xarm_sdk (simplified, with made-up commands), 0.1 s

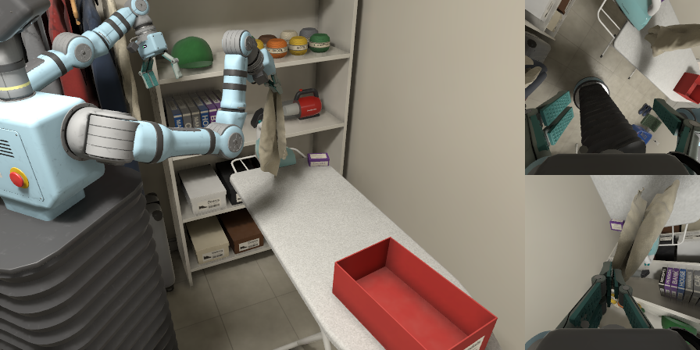R 575 -336 1244, 72 -14 -68, -24 87 -43, 2. L 520 18 1235, -8 -34 -93, -12 -93 35, 120. Camera -481 -766 1624, 78 36 -52, 40 -92 -3
right.set_servo_cartesian([575.3, -336.4, 1244.3, -147.9, 36.4, -144.4])
right.set_gripper_position(14)
left.set_servo_cartesian([520.4, 17.8, 1235.4, 159.3, 2.0, -8.2])
left.set_gripper_position(850)

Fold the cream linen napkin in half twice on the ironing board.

right.set_servo_cartesian([559.9, -331.1, 1239.8, -158.6, 39.7, -147.2])
right.set_gripper_position(16)
left.set_servo_cartesian([520.0, 17.1, 1235.4, 159.4, 2.0, -8.2])
